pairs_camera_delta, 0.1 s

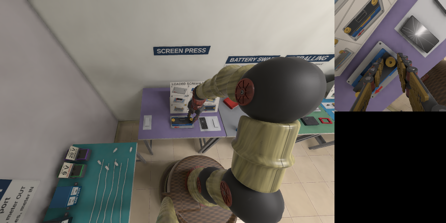R 175 50 846, 0 54 84, 71 59 -37, 33. Camera 1508, 0 -53 -85

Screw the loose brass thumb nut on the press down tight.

position x=+0 y=+0 z=+1 rotation rx=-0.1 ry=+8.3 rz=+13.1 grip=-20
